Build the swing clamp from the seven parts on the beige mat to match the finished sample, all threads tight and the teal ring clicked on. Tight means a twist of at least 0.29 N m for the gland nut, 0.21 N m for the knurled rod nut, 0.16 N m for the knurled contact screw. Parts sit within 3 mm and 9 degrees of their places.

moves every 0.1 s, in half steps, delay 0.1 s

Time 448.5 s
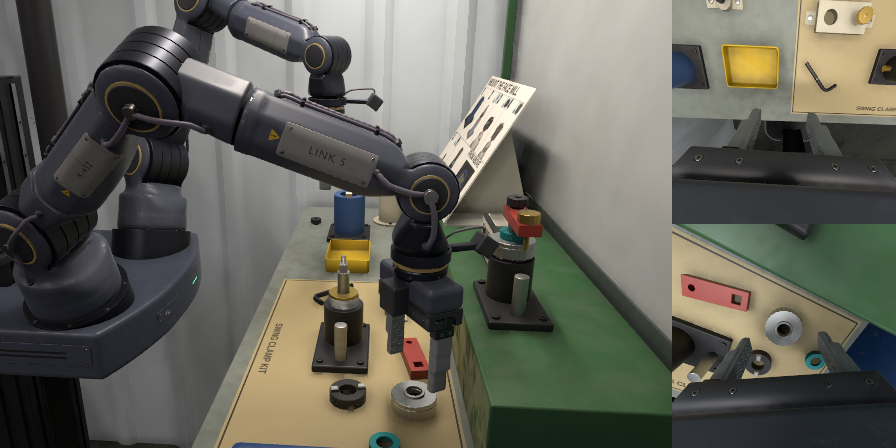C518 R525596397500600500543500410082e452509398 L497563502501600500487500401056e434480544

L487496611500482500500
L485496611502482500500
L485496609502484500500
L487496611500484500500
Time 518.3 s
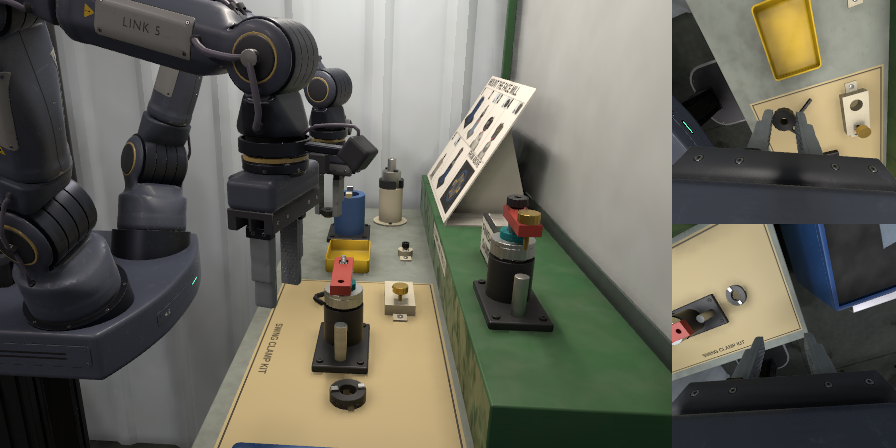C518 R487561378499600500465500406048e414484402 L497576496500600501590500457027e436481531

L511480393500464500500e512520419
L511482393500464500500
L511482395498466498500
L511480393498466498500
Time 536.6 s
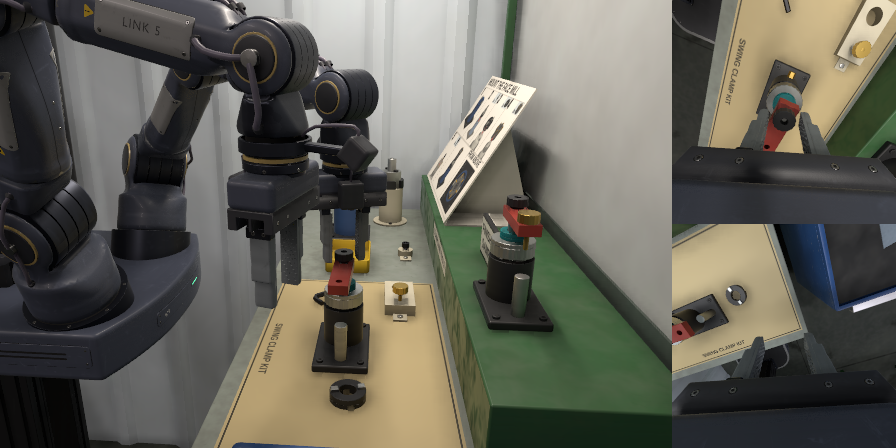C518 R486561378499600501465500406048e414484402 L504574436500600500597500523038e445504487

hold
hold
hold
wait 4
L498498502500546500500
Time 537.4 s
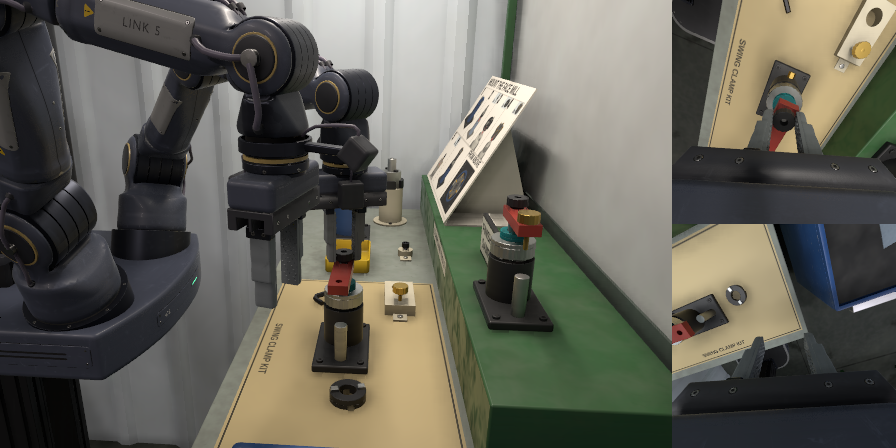C518 R487561378499600501465500406048e414484402 L504574436500600500597500523027e445504487

L498498502500592500500
L498498502498612500500
L498498504498612502500
L498498502498610502500
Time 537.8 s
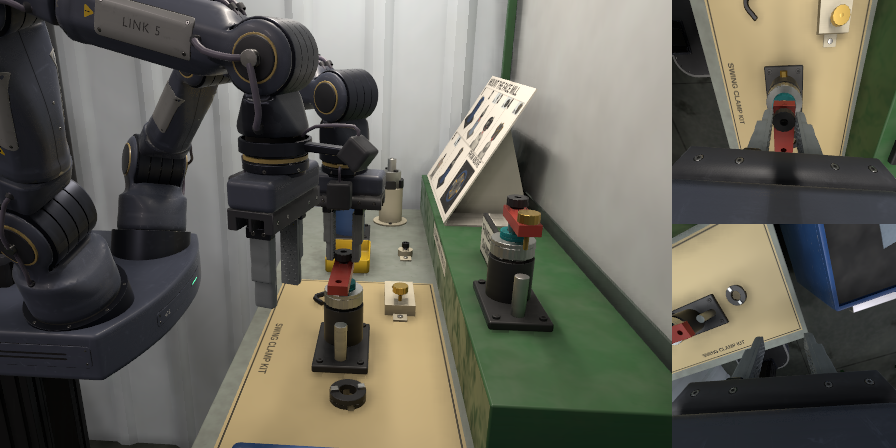C518 R487561378499600501465500406048e414484402 L504574436500600501595500469027e447504490

L498498502500614502500
L498498502500612500500
L498498504498610502500
L498498504498612502500
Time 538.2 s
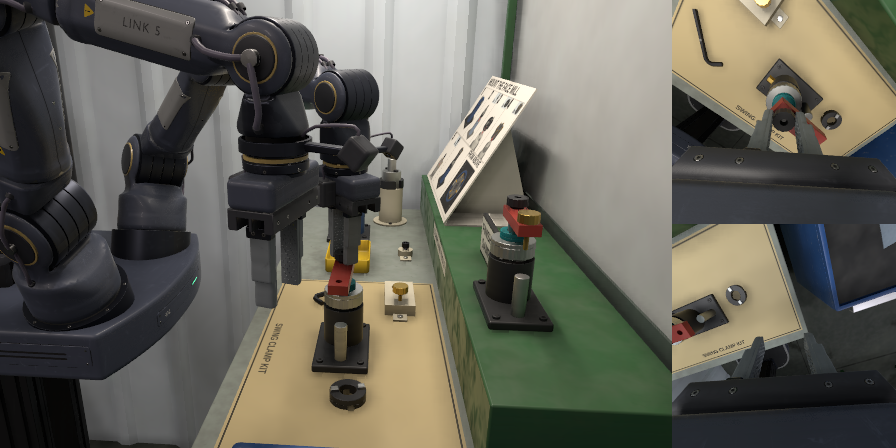C518 R487561378499600501465500406048e414484402 L504574436500600501543501410027e451504493

L498498502500612502500
L498498502500610500500
L498498502498610500500
L498498504498614502500
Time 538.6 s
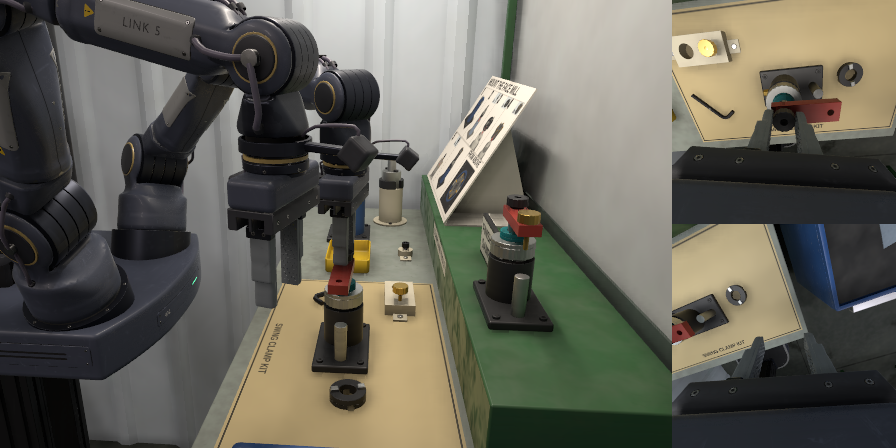C518 R487561378499600501465500406048e414484402 L504574436500600501464501407027e454505496

L498498502500612502500
L498498502500612502500
L498498502498612502500
L498498502498612502500
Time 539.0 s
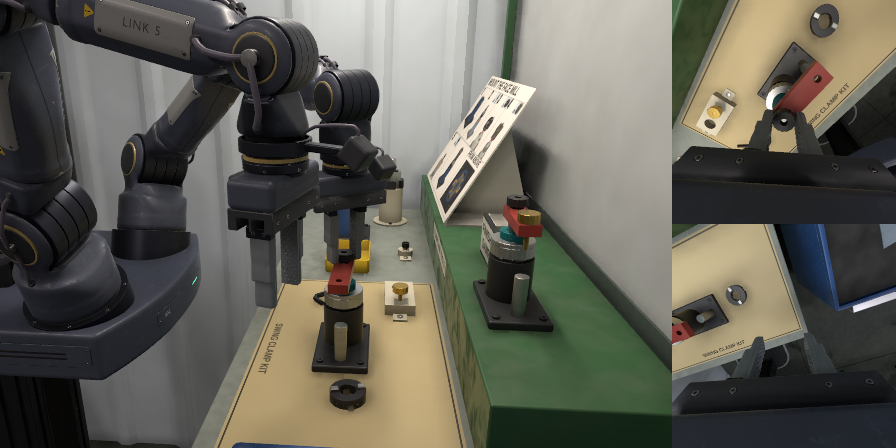C518 R487561378499600501465500406048e414484402 L504574436500600502407500463027e457506498

L498498502498612502500
L498498502498614502500
L498498502498612502500
L498498504500612500500
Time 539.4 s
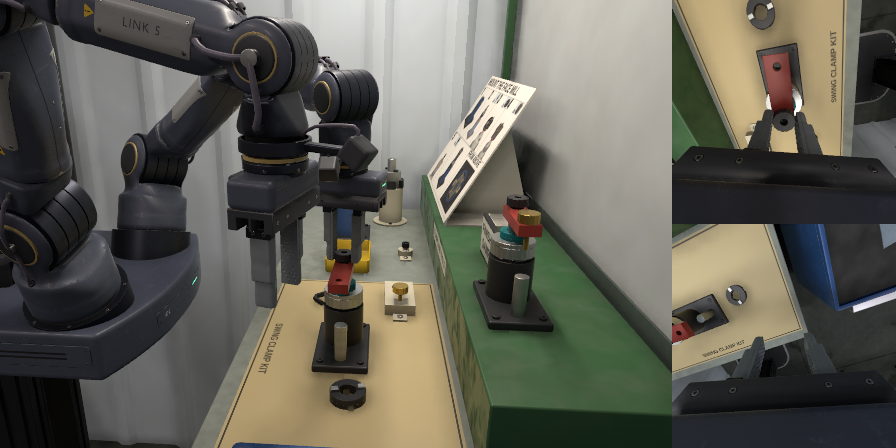C518 R486561378499600501465500406048e414484402 L504574436500600501410500543027e461507501

L498498504500612500500
L498498502500614502500
L498498502500614502500
L498498502500612500500
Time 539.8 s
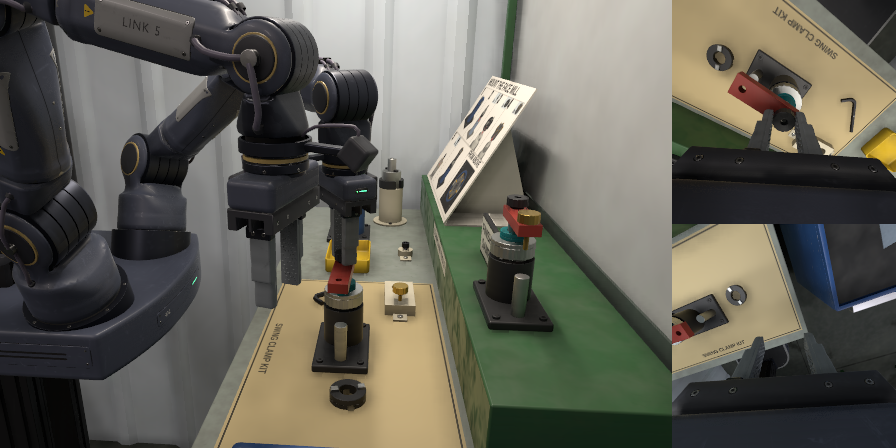C518 R487561378499600501465500406048e414484402 L504574436500600501461499592027e463509503

L498498504498614500500
L498498504498612502500
L498498502500602502514
L498498502500566500511
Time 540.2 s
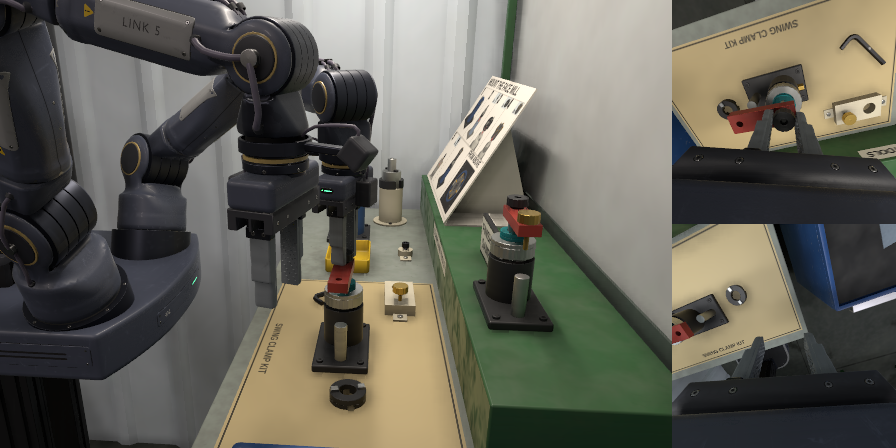C518 R487561378499600501465500406048e414484402 L504574436500600500551499586027e466511505

hold
hold
hold
hold
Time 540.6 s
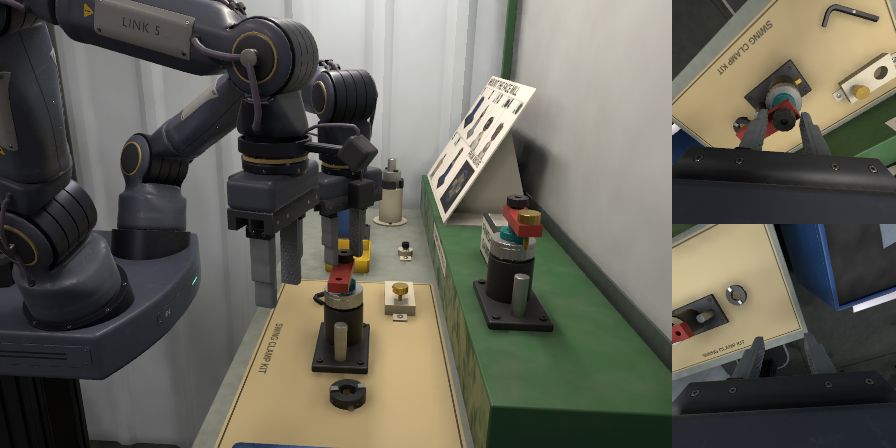C518 R486561378499600501465500406048e414484402 L504574436501600501573499568039e467512506

L498500502500494500500
L498498502500458500500
L498498502500420500500
L498498502500404500500
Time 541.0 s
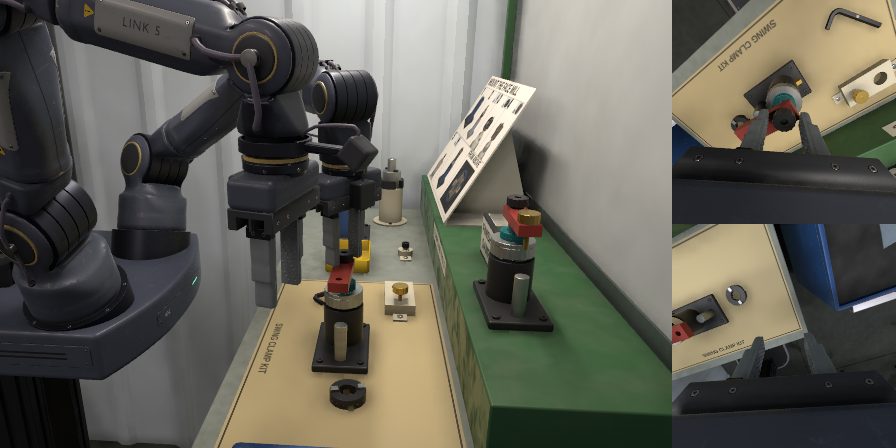C518 R487561378499600501465500406048e414484402 L504574436500600501564499577038e467512505

L498498504500400500500
L498498504500398498500
L498498502500400498500
L498498502500398500500
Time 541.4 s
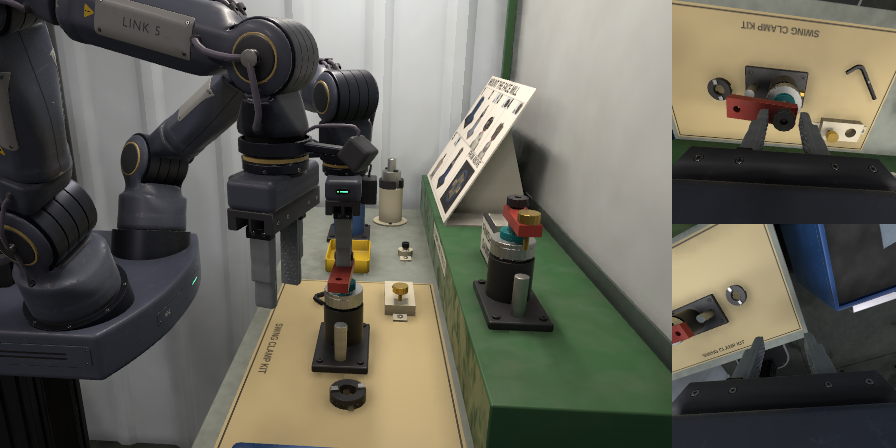C518 R487561378499600501465500406048e414484402 L504574436500600501506500600038e464510504

L498498502500400500500
L498498504500398500500
L498498504500398498500
L498498502502398498500
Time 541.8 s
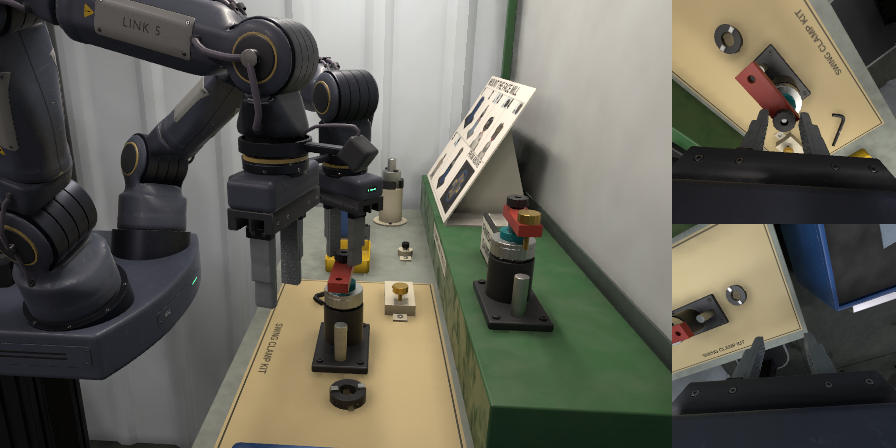C518 R487561378499600501465500406048e414484402 L504574436500600500430499571038e461508502

L498498502500398500500
L498500502500400500500
L498498504500406500500
L498498502500440500500
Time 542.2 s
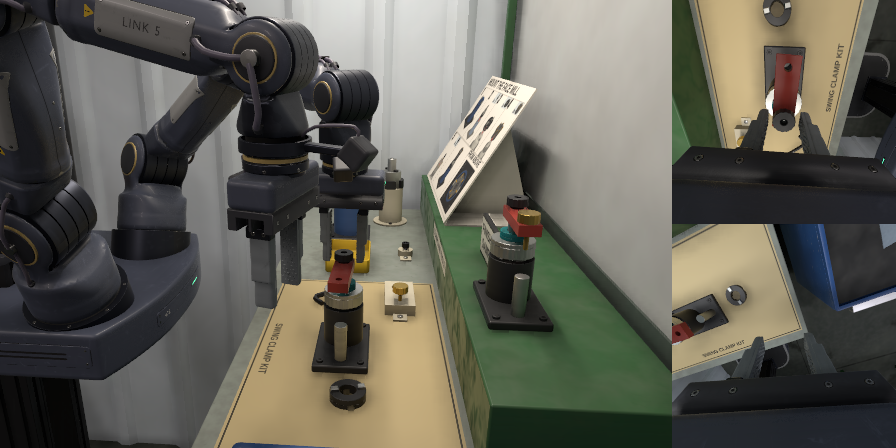C518 R487561378499600501465500406048e414484402 L504574436500600501400500504038e458506499

L498498502500478500500
hold
L498498504500500500462
hold
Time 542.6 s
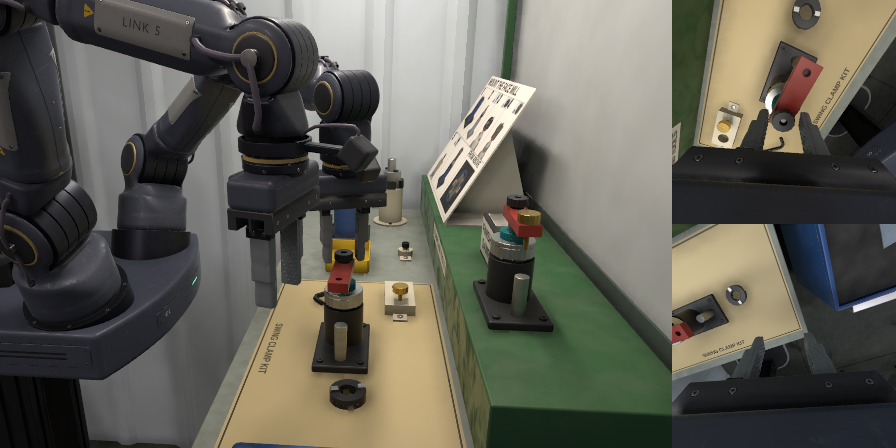C518 R487561378499600501465500406048e414484402 L504574436499600501403500477038e458506498

hold
hold
hold
hold
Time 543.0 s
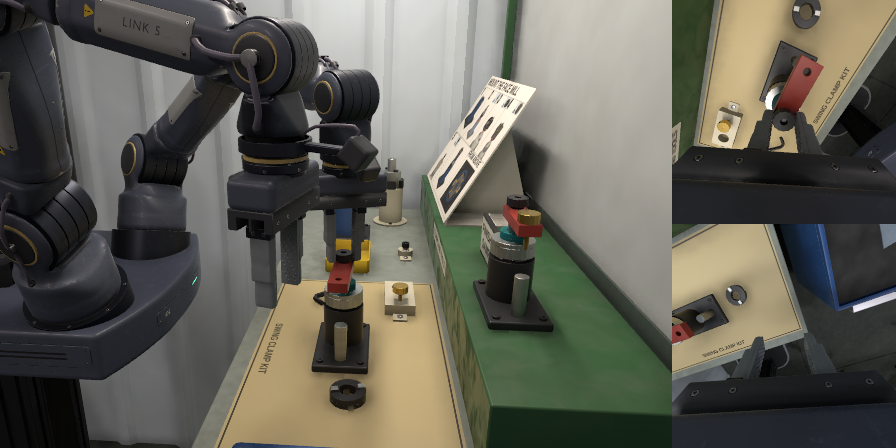C518 R487561378499600501465500406048e414484402 L504574436499600501403500477027e457506499

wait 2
L498500502500522500500
L498500502500544500500
L498500502498552500500
L498500502498554500500
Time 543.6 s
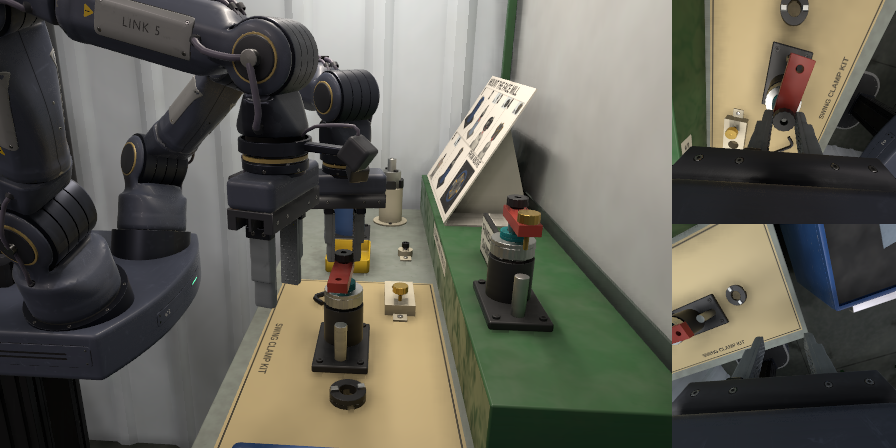C518 R486561378499600501465500406048e414484402 L504574436500600501400500497027e458506499

L498500502498552500500
L498498502500552500500
L498498502500552500500
L498498502500552500500
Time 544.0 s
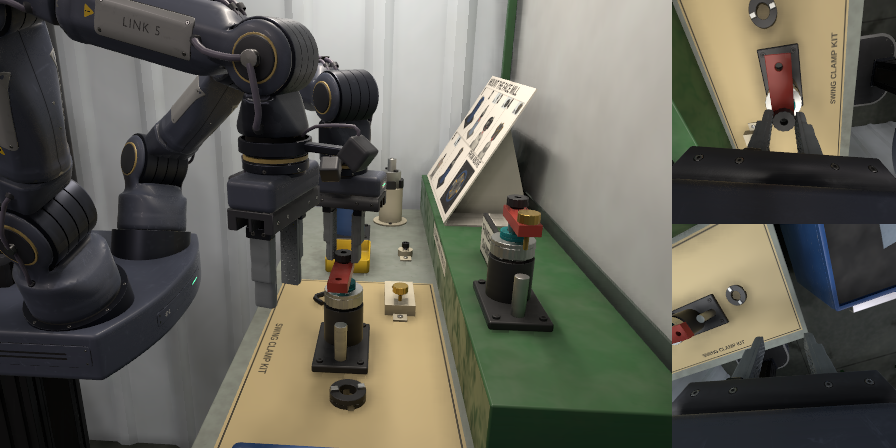C518 R487561378499600501465500406048e414484402 L504574436500600501406500535027e459507500

L498498502498552500500
L498498502498552500500
L498498502498552502500
L498498502500552502500
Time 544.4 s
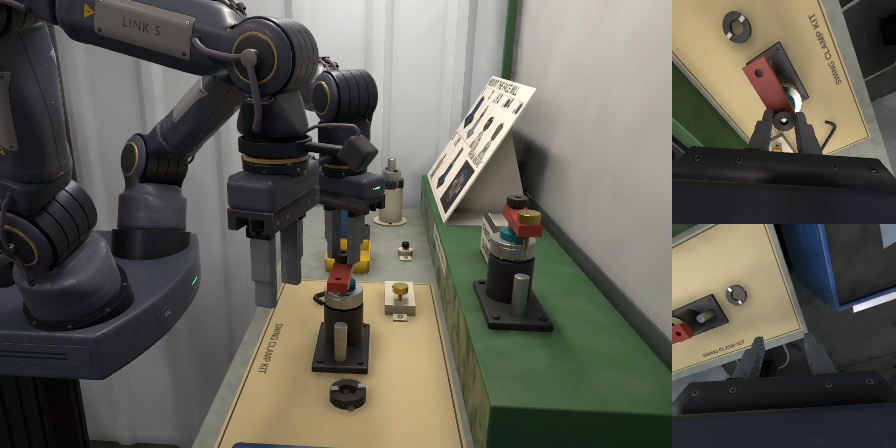C518 R487561378499600501465500406048e414484402 L504574436500600501423500564027e461508501

L498498502500552500500
L498498502500552500500
L498498504498552500500
L498498504498552500500
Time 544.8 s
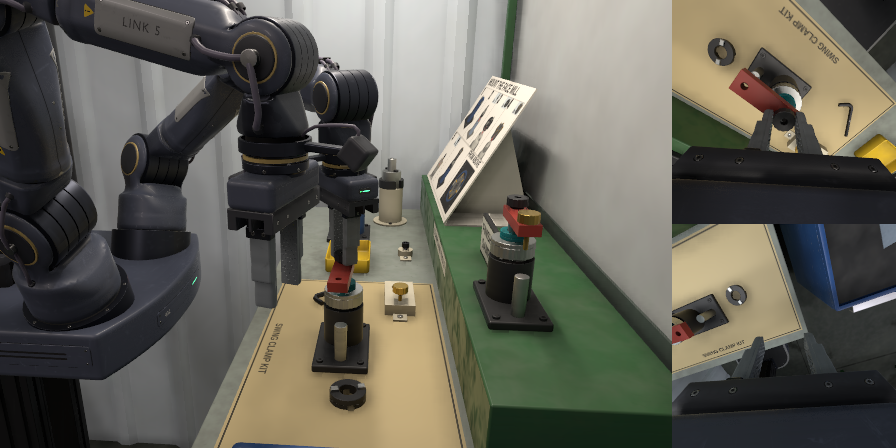C518 R486561378499600501465500406048e414484402 L504574436500600501458499591027e462509502

L498498502500552500500
L498498502500552500500
L498498502500552502500
L498498502498552502500
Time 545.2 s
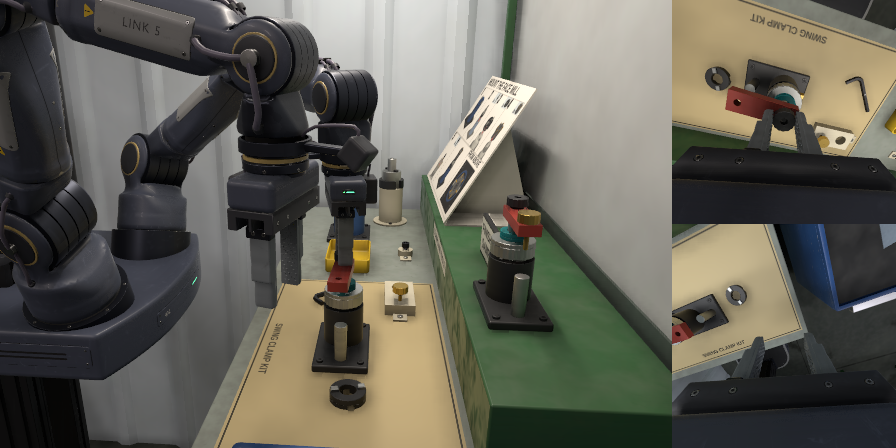C518 R487561378499600501465500406048e414484402 L504574436500600501490499600027e464509503

L498498502498552502500
L498498502498550500500
L498498502500532500500
hold
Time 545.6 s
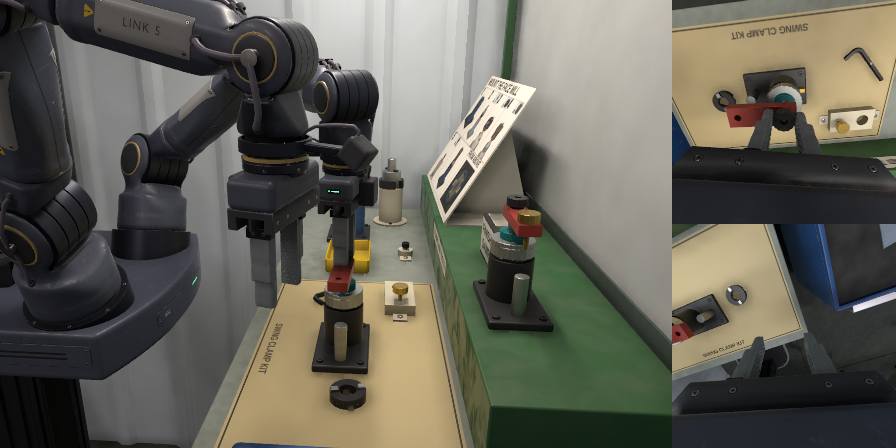C518 R486561378499600501465500406048e414484402 L504574436500600500530500595027e465511504

L498498502500494500500
hold
hold
hold
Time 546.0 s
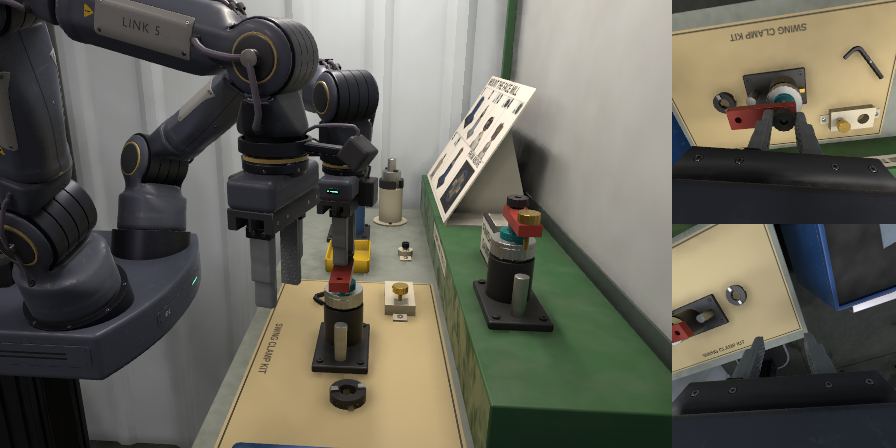C518 R486561378499600501465500406048e414484402 L504574436500600501529499596027e465511504

hold
L498498502498514500500
L498498502498530500500
L498498502500538500500
L498498502500540500500
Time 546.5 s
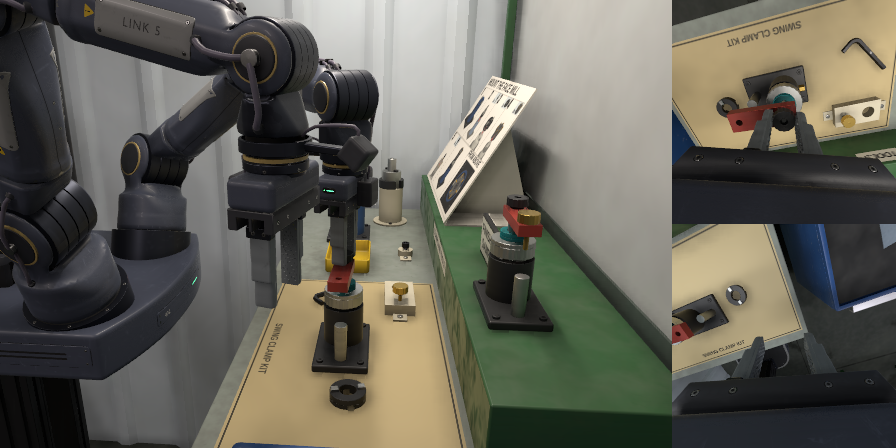C518 R487561378499600501465500406048e414484402 L504574436500600500541500591027e465511504

L498498502498540500500
L498498504498538500500
L498498504500538500500
L500498502500536500500
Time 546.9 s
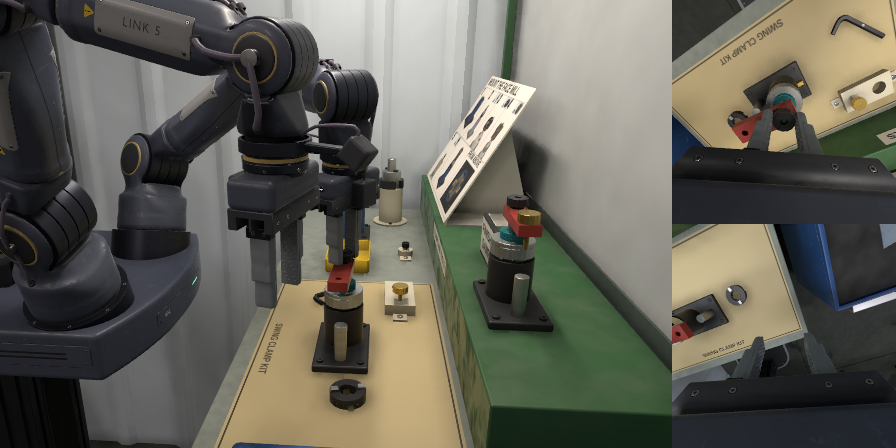C518 R486561378499600501465500406048e414484402 L504574436500600500565500576028e466511505

L500498502500522500500
L498498502500508500500
hold
hold
L498498504500502500516
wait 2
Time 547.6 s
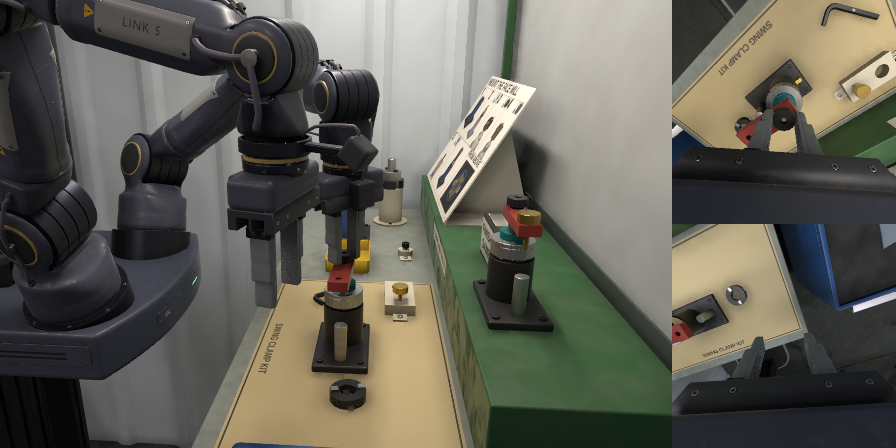C518 R487561378499600501465500406048e414484402 L504574436500600500574500567027e467512505

hold
hold
hold
L498494502
